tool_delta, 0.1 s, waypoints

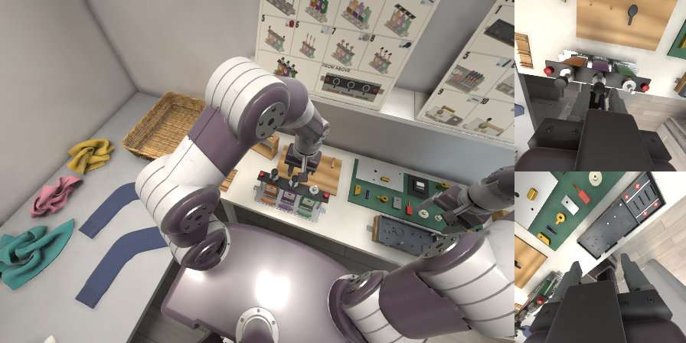R 523 603 194, -1 100 1, 59 1 -80, 74. L 134 605 349, 0 100 0, 93 0 -36, 36. Base. Camera 819, 0 86 51, 100 0 0

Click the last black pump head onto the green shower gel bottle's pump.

R500500500500500500500 L539514514500500499504 B500501500
